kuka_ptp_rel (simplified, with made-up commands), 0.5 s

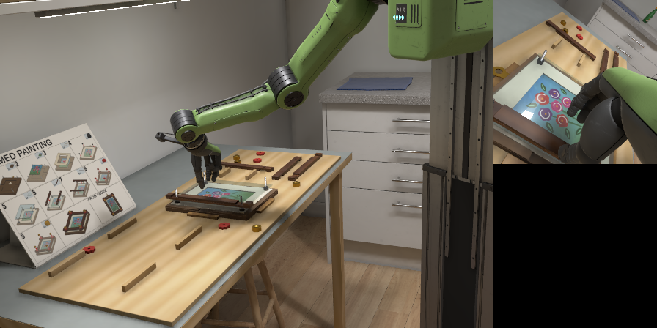R joints 19 34 55 -103 126, 364 -544 111, -3 -4 -100, -82 -57 5, 38, tips 15 20 125, 24 74 126, 6 73 125, -10 40 66. Torso joints 887. Base. Camera 1025 893 648, -46 -83 -30, -86 50 -7

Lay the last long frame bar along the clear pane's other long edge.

PTP_REL {A1 -5.17, A2 2.02, A3 4.63, A4 0.80, A5 0.74}
GRIP(38.4)
